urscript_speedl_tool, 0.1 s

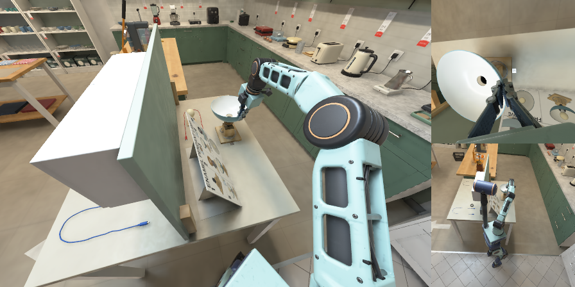R 130 458 618, -14 95 28, 44 31 -85, 2. Base. Head 48 47. Camera 669, 0 73 68, 100 0 0

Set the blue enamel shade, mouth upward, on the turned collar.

speedl(in_tool([-0.001, -0.004, -0.003, 0.03, -0.03, 0.00]), a=5)
rq_move(254)
set_base([0.000, 0.000, 0.00])
set_head([0.00, 0.00])
